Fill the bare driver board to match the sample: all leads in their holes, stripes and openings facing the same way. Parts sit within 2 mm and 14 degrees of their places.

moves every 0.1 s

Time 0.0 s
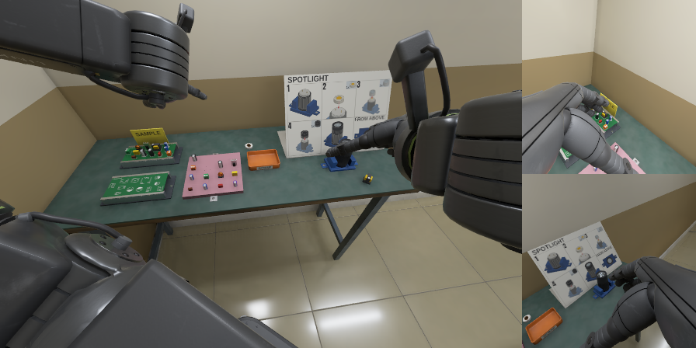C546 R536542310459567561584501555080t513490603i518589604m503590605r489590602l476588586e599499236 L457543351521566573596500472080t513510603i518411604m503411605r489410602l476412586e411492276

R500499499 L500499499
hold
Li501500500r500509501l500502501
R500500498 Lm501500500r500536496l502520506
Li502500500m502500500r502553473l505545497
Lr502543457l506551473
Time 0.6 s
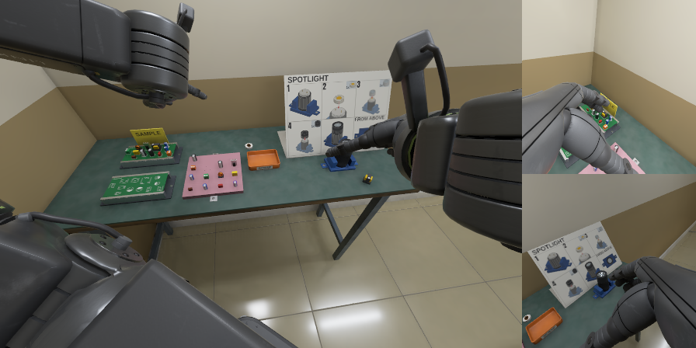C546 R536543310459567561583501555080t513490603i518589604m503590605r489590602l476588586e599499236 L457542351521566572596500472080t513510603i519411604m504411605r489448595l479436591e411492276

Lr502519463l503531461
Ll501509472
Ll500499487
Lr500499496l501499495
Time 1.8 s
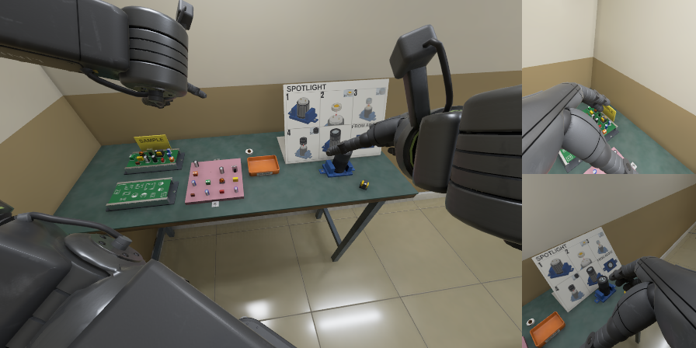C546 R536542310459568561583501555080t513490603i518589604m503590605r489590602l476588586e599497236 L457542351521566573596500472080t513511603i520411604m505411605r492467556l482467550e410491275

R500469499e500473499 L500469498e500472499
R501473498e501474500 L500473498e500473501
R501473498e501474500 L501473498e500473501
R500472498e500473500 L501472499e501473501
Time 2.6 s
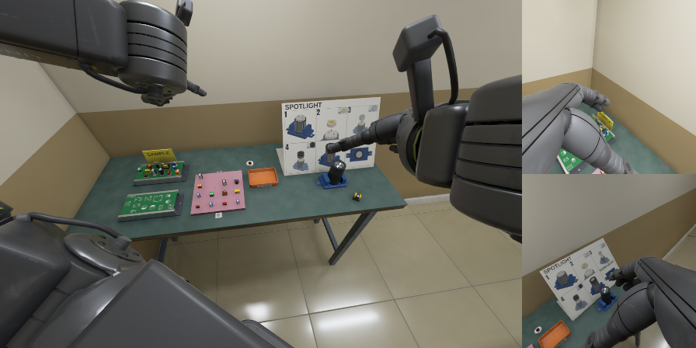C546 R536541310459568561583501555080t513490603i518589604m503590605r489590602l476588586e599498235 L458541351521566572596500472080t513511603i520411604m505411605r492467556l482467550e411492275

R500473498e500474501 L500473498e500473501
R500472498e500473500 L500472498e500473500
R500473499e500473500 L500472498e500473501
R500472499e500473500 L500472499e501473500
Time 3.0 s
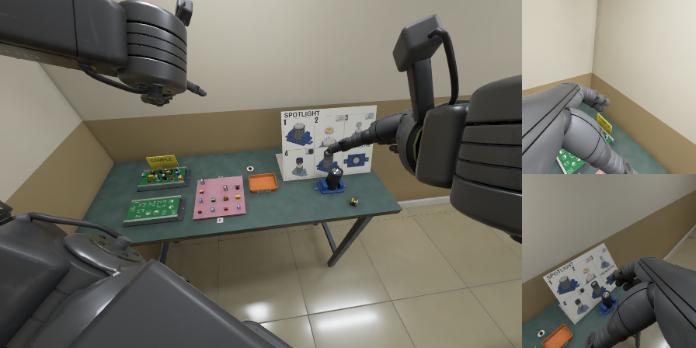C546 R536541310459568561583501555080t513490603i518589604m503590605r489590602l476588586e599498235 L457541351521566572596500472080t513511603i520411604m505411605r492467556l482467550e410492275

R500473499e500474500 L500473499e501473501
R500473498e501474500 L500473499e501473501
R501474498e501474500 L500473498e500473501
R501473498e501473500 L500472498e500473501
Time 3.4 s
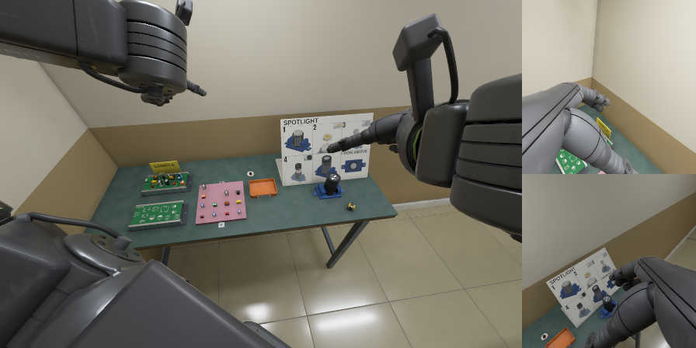C546 R536541310459567561583501555080t513490603i518589604m503590605r489590602l476588586e599498235 L457541351521566572596500472080t513511603i520411604m505411605r492467556l482467550e410492275

R500473498e500473500 L500473498e501472501
R500473498e500473501 L500473498e501472501
R500475498e500473502 L500475498e501472502
R500479499e500475503 L500478498e501473504
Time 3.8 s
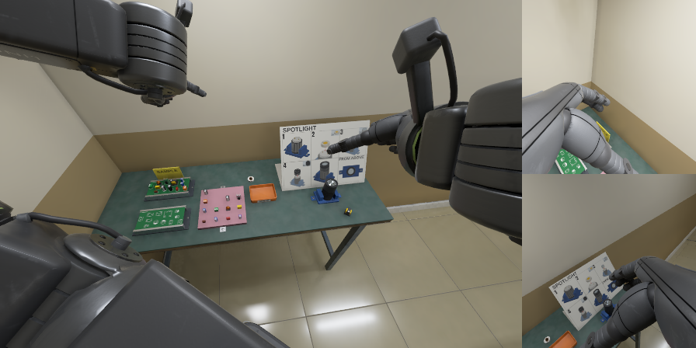C546 R536541310459567561583501555080t513490603i518589604m503590605r489590602l476588586e599499235 L457541351521566573596500472080t513511603i520411604m505411605r492467556l482467550e410492275

R500484499e500481502 L501484499e501480504
Re500489501 Le501488502
L500496499
hold
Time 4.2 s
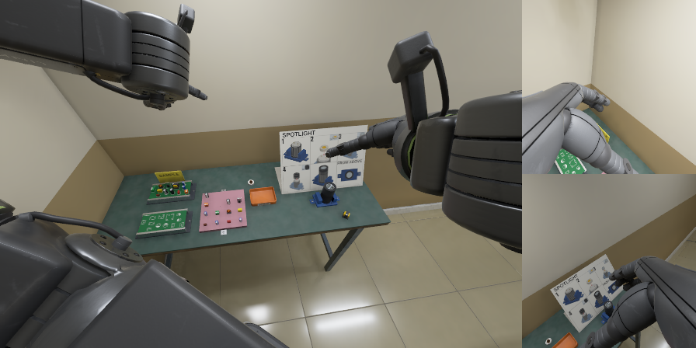C546 R536543310459567561583501555080t513490603i518589604m503590605r489590602l476588586e599499236 L458543351521566572596500472080t513511603i520411604m505411605r492467556l482467550e411492276

L500498498
hold
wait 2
R505499498 Lt500496501i500507501m500504500
R512499497500501500500e504498489 Lt500490501i500513501m500510500
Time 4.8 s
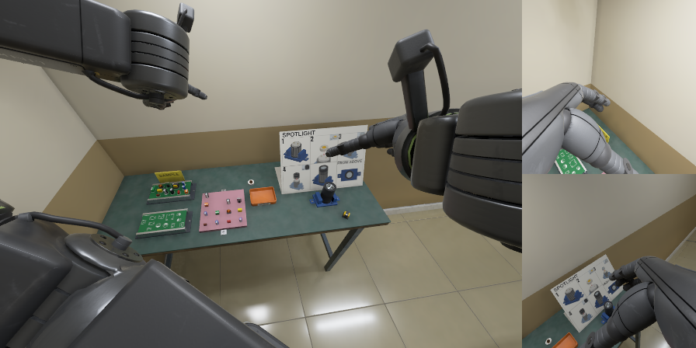C546 R536542310459567561583501555080t513490603i518589604m503590605r489590602l476588586e599499236 L457542351521566572596500472080t513510604i520413605m505412605r492467556l482467550e411492276

R524499495500503500500e509498478 Lt500489501i500513500m500512500
R536499494500504500500e515503472 Lt500487500i500511500m500512500
R548499493500506500500e524514467 Lt500488500i500510500m500512500
R557499492500507500500e529522464 Lt500489500i500505500m500510500
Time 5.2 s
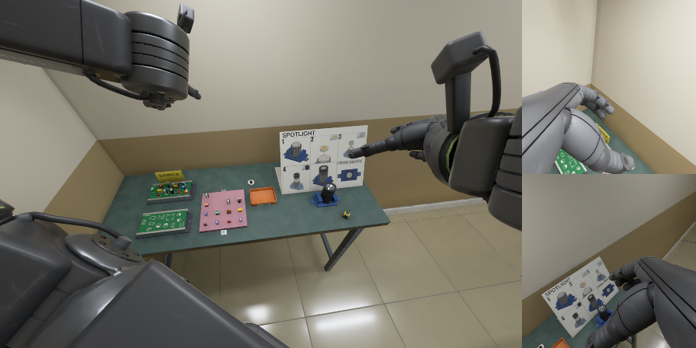C546 R546543309461568563585501552080t513490603i518589604m503590605r489590602l476588586e604500228 L457543351521566572596500472053t513494605i520430605m505427605r492467556l482467550e411492276

R562500492500507500500e530527462 Lt500495500i500504500m500505500
R563500492500507500500e528529461 Lt500497500i500502500
R563500492500507500500e525530462 Lt501486498i500509499m500506498r500499498l500500499
R561500492500508500500 Lt500497500i500502500m500502500r500499500l500499500
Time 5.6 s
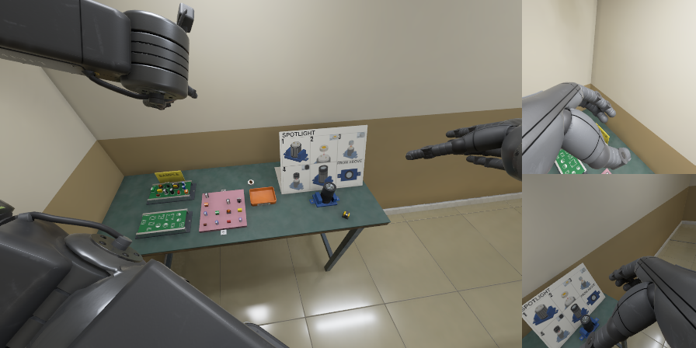C546 R567543308465567565589502545080t513490603i518589604m503590605r489590602l476588586e613510215 L457543351521566572596500472038t513485604i520435605m505434605r492466555l482467550e410492276

R556499492500507499500 Lt500502500i500498500l500500501
R549500493500506499500 Lm500498501r500500501l500500501
R537500495500505499500 Li500498500
R525500496
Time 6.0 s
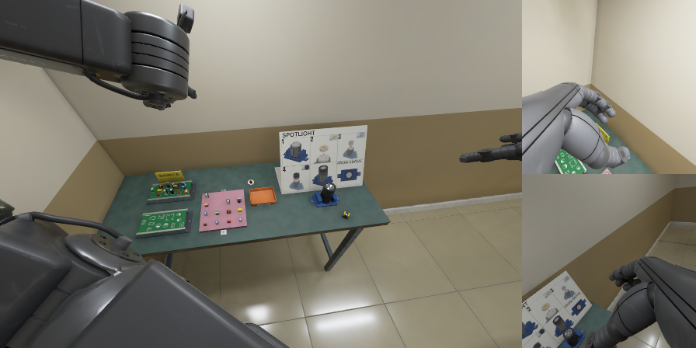C546 R584543306470567567592502539080t513490603i518589604m503590605r489590602l476588586e618519205 L457543351521566572596500472040t513487604i520434605m505434605r492466556l482467551e410492276

R513499498
hold
R500499499500501500500
R499499499
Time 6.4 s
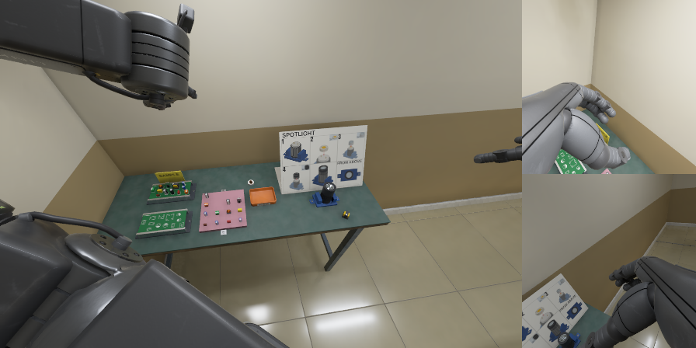C546 R588543306471568568593501538080t513490603i518589604m503590605r489590602l476588586e619520204 L457543351521566572596500472040t513487604i520434605m505434605r492466556l482467551e410492276

hold
hold
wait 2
R499498498 L499499498
hold
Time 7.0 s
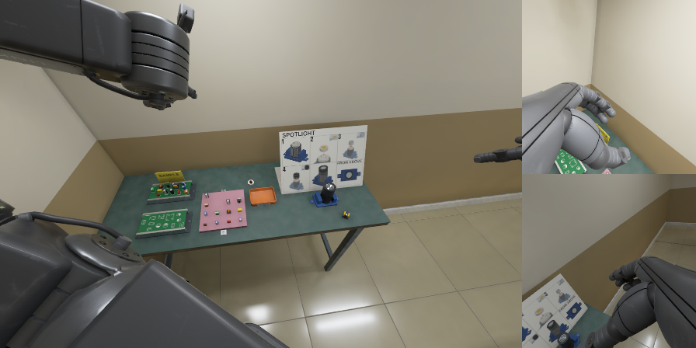C546 R588543306472568568593501537080t513490603i518589604m503590605r489590602l476588586e619520204 L457543351521566572596500472040t513487604i520434605m505434605r492466556l482467551e410492276

L499499497
R499499498 L499499498
hold
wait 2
B501498501
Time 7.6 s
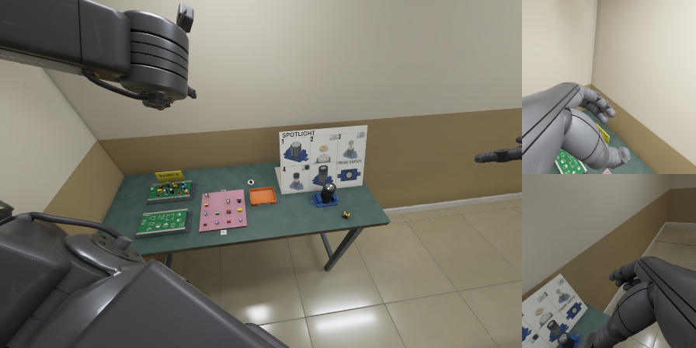C546 R588542305472568568593501537080t513490603i518589604m503590605r489590602l476588586e619520204 L457542351521566572596500472040t513487604i520434605m505434605r492466556l482467551e410492276

B505493505
B510486511
B516479517
B522471523
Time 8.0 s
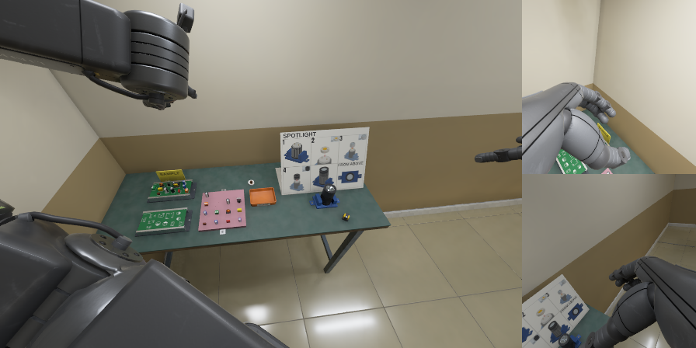C546 R588542306472568568593501537080t513490603i518589604m503590605r489590602l476588586e621520204 L458543351521565573596499472040t513487604i520434605m505434605r492466556l482467551e412492276

B527464528
B531458533
B535454537
B539450541
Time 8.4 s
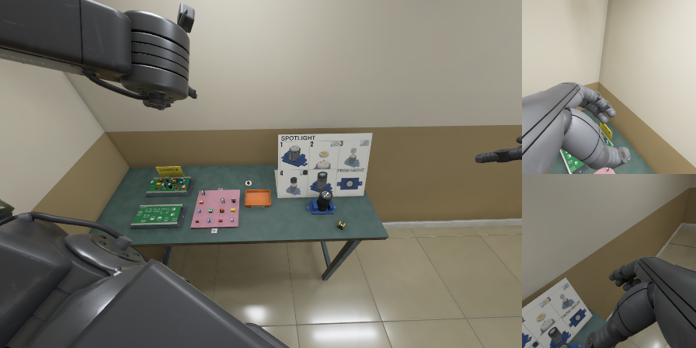C546 R588542305472568568593501537080t513490603i518589604m503590605r489590602l476588586e623520206 L458542351521566573596500472040t513487604i520434605m505434605r492466556l482467551e413492275

B542446544
B544443546
B545442547
B546442547
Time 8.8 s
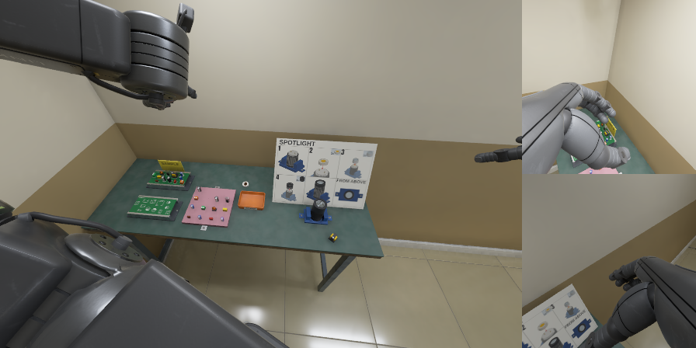C546 R588542306472568568593501537080t513490603i518589604m503590605r489590602l476588586e619520204 L457542351521566573596500472040t513487604i520434605m505434605r492466556l482467551e411492276

B545442546
B544444545
B541447543
B539450540
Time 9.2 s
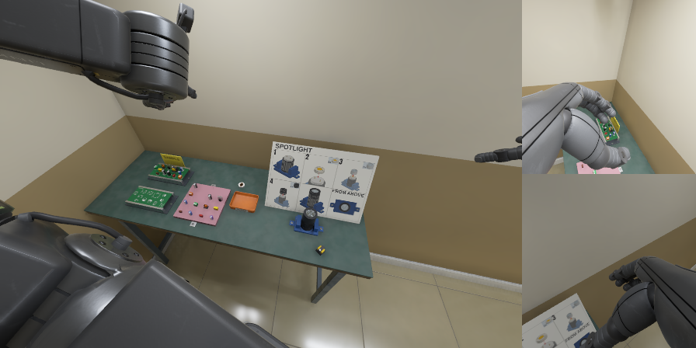C546 R588543306472568568593502537080t513490603i518589604m503590605r489590602l476588586e622520206 L457542351521566573596500472040t513487604i520434605m505434605r492466556l482467551e412492275

B535454537
B531459533
B526466528
B521472522
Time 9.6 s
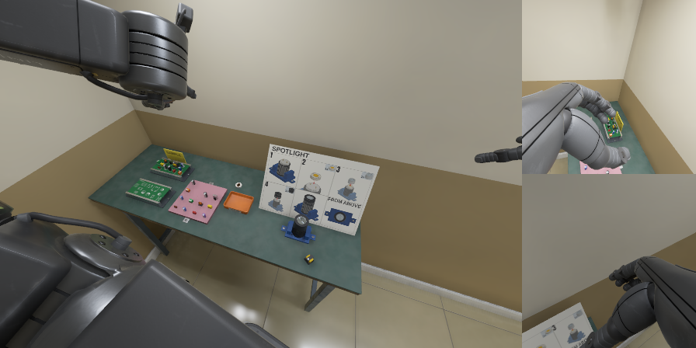C546 R587543305472568568593502537080t513490603i518589604m503590605r489590602l476588586e618520204 L457542351521566573596500472040t513487604i520434605m505434605r492466556l482467551e409492275

B515479516
B509487510
B504495505
hold
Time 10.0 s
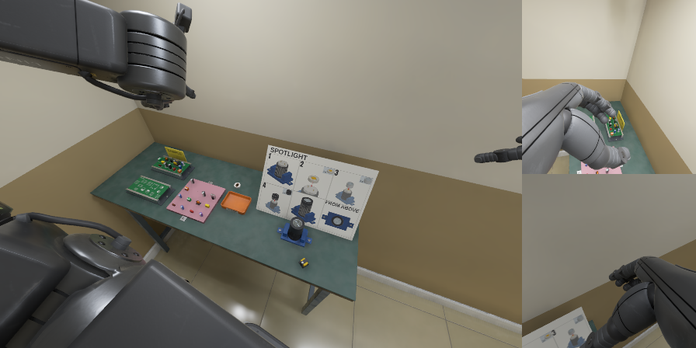C546 R587543305472568568593502537080t513490603i518589604m503590605r489590602l476588586e617520204 L457542350521566573596500472040t513487604i520434605m505434605r492466556l482467551e408492275

hold
hold
hold
hold
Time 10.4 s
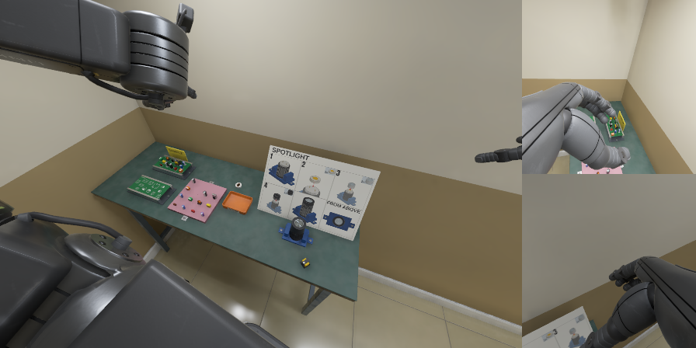C546 R588542305472568568593501537080t513490603i518589604m503590605r489590602l476588586e620520204 L457543351521566572596500472040t513487604i520434605m505434605r492466556l482467551e411492276

hold
hold
hold
hold
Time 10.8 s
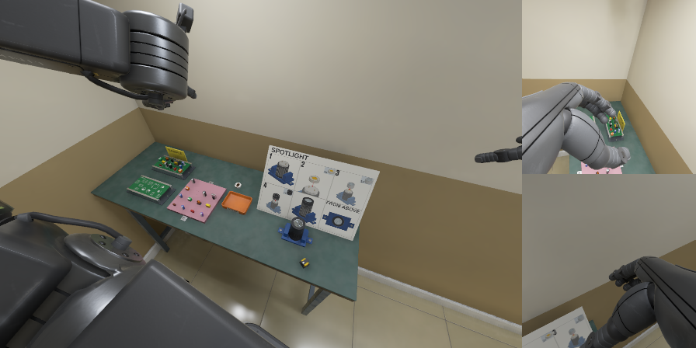C546 R588542305472568568593501537080t513490603i518589604m503590605r489590602l476588586e619520204 L457542351521566573596500472040t513487604i520434605m505434605r492466556l482467551e410492276

hold
hold
R500500499
hold
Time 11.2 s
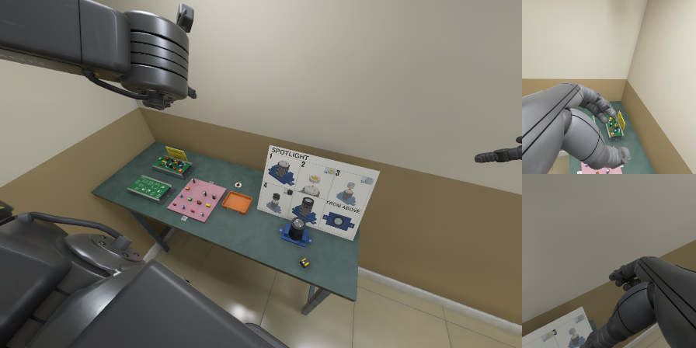C546 R588542305472568568593501537080t513490603i518589604m503590605r489590602l476588586e619520204 L457542351521566572596500472040t513487604i520434605m505434605r492466556l482467551e410492276

L500502499499500498500
L503508499497501495500
L507517501493503489500e492509509
L514527502489505483500e487515515
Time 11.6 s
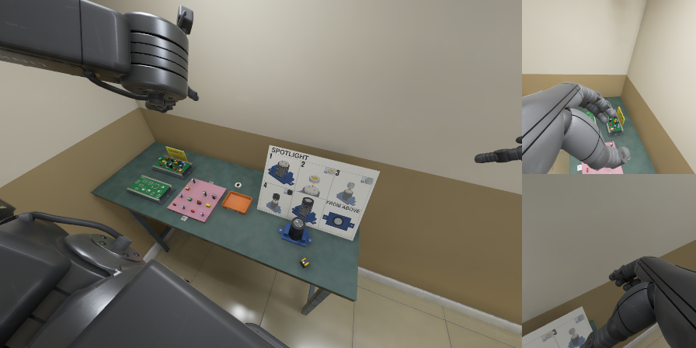C546 R588542305472568568593501537080t513490603i518589604m503590605r489590602l476588586e619520204 L459545351525567570596494471041t513487604i520434605m505434605r492466556l482467551e409493277

L521536502485507475500e482523519
L530542499481508468500e477532525
L539545496477509460500e474541528
L549544492474509452500e473550532
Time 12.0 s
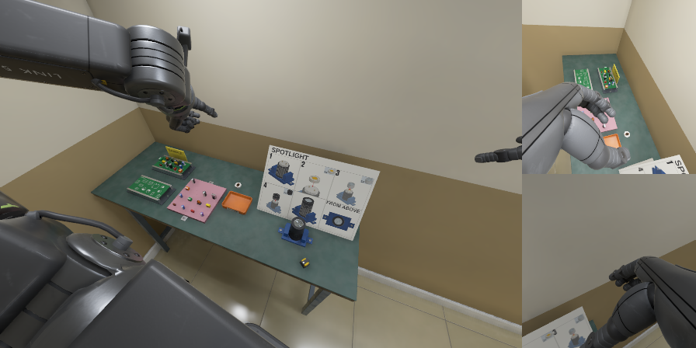C546 R588542305472568568593501537080t513490603i518589604m503590605r489590602l476588586e619520204 L469558351553566554585458469041t513487604i520434605m505434605r492466556l482467551e403502284

L557539490471508445500e473560534
L564530488469506439500e474570535
L567519489467503433500e479580535
L565506493466498429500e485589532
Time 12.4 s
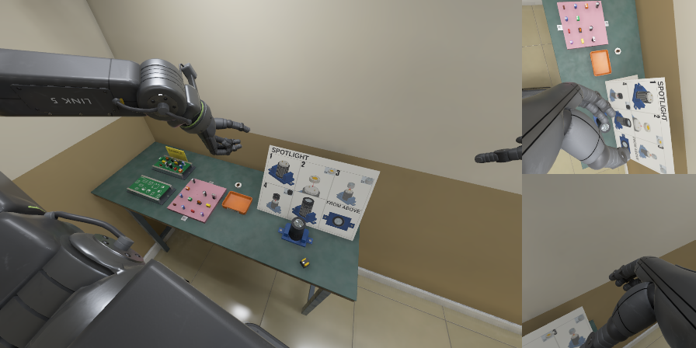C546 R588542305472568568593501537080t513490603i518589604m503590605r489590602l476588586e619520204 L490568347590531532536408488041t513487604i520434605m505434605r492466556l482467551e395523296

L558496500463492426500e493596528
L548490510460486425500
L536492522457481426500
L524501533454475429500
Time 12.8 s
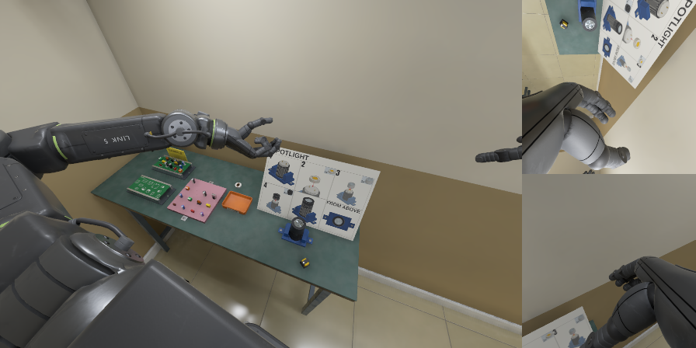C546 R588542305472568568593501537080t513490603i518589604m503590605r489590602l476588586e619520203 L508564350584469544454416528041t513487604i520434605m505434605r492466556l482467551e394555304

L513518540451470434500
L507540540447466440500e541604492
L505563533443465448500e550599483
L509583520440465456500
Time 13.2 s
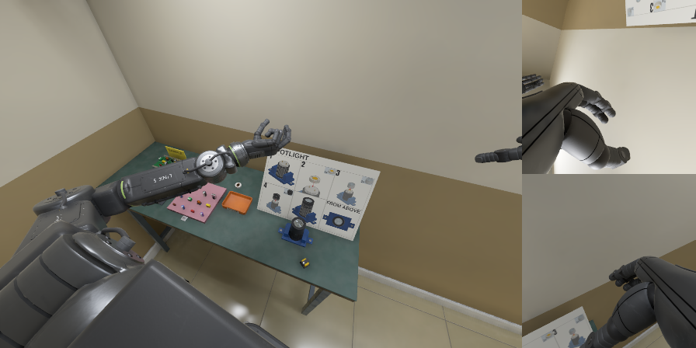C546 R588542305472568568593501537080t513490603i518589604m503590605r489590602l476588586e619520203 L509574365531465588405489530041t513487604i520434605m505434605r492466556l482467551e405589303

L515599503438467464500
L524606482438469473500
L533606461439474480500
L540598443441479487500e566547463
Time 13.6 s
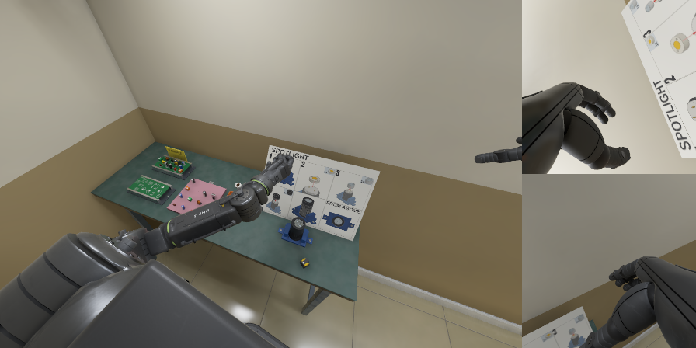C546 R587543305472568568593501537080t513490603i518589604m503590605r489590602l476588586e619520203 L514609364494528596406532485041t513487604i520434605m505434605r492466556l482467551e426614292

L545585430445484491500e563537464
L545569423450489496500
L542553422456493498500
L538538426462497500500
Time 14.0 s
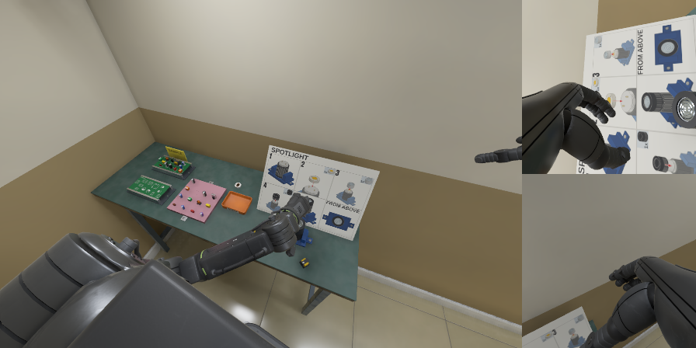C546 R587543305472568568593501537080t513490603i518589604m503590605r489590602l476588586e619520204 L529637340485577562414521454041t513487604i520434605m505434605r492466556l482467551e445625281

L531525434469499501500
L525516445475500502500
L517509459482500501500
L510505474489500501500
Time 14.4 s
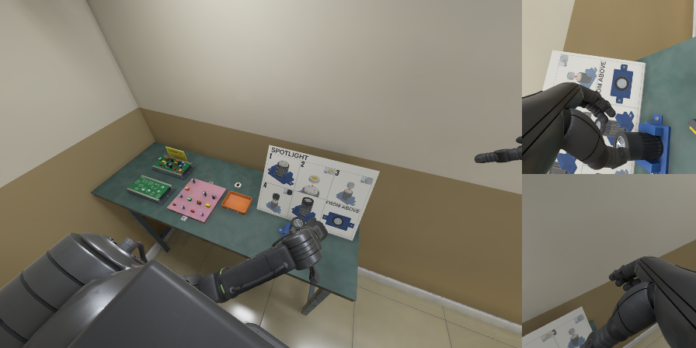C546 R587543305472568568593501537080t513490603i518589604m503590605r489590602l476588586e619520204 L538644321484591537414506449041t513487604i520434605m505434605r492466556l482467551e457628273

Le506500499
hold
hold
hold
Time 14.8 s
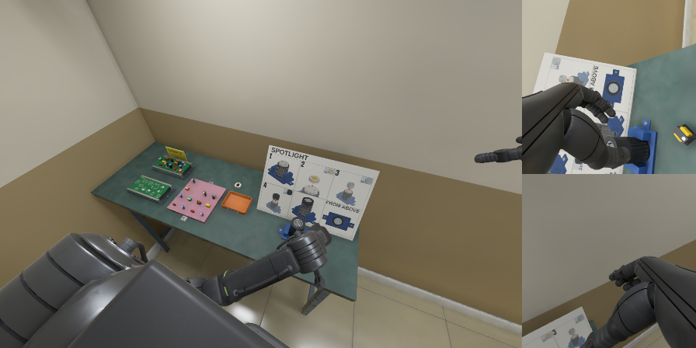C546 R587543305472568568593501537080t513490603i518589604m503590605r489590602l476588586e619520204 L540645316483594531414502449041t513487604i520434605m505434605r492466556l482467551e458628272

hold
L499499499
hold
L499500499
L499503499
L499508499
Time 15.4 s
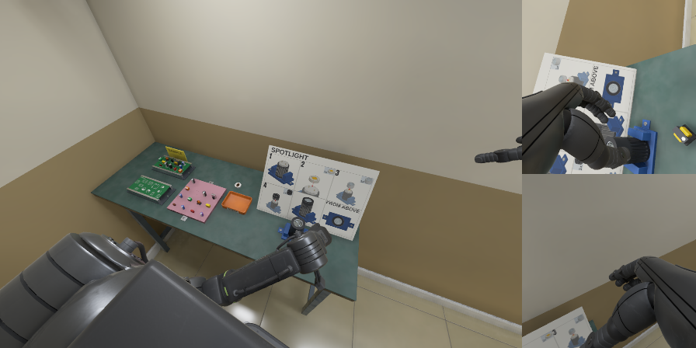C546 R588543305472568568593501537080t513490603i518589604m503590605r489590602l476588586e619520204 L540645316483594531414502449041t513487604i520434605m505434605r492466556l482467551e458628272

L500516498499501500500
L500525497
L501536496
L501544496
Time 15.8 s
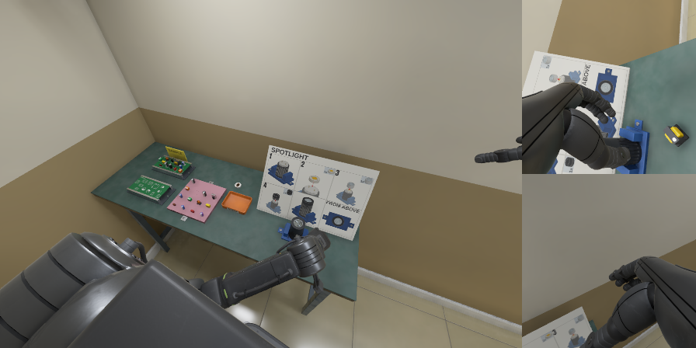C546 R588543305472568568593501537080t513490603i518589604m503590605r489590602l476588586e619520204 L540651316483594531414501450041t513487604i520434605m505434605r492466556l482467551e457628271

L501549496500500500500
L501549495
L501544496500501501500e498499504
L500536497e498499511
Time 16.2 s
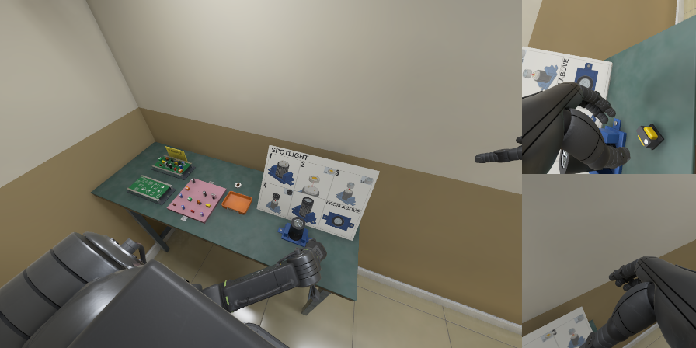C546 R588543305472568568593501537080t513490603i518589604m503590605r489590602l476588586e619520204 L541667314483594530414501450041t513487604i520434605m505434605r492466556l482467551e456628269

L499525499e498498512
L499517499e499499506
hold
L499503499
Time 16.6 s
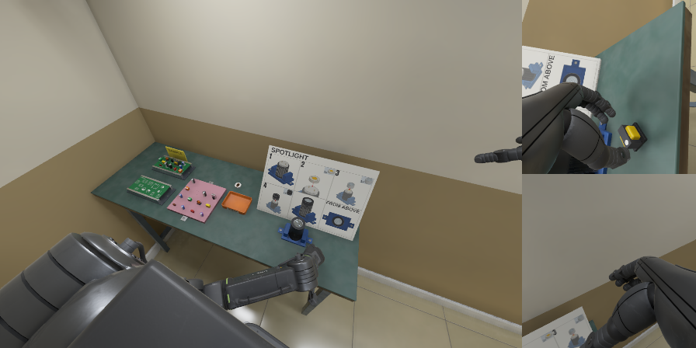C546 R587543305472568568593501537080t513490603i518589604m503590605r489590602l476588586e619520204 L542676314482594531413500450041t513487604i520434605m505434605r492466556l482467551e456628271

hold
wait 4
L498499500
L498499501
hold
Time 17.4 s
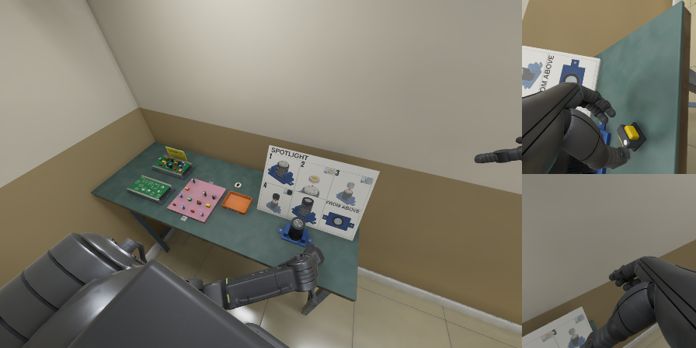C546 R588543305472568568593502537080t513490603i518589604m503590605r489590602l476588586e619520204 L541676314482594531413500450041t513487604i520434605m505434605r492466556l482467551e456628272

hold
hold
L499502499
L499505499
L499509499
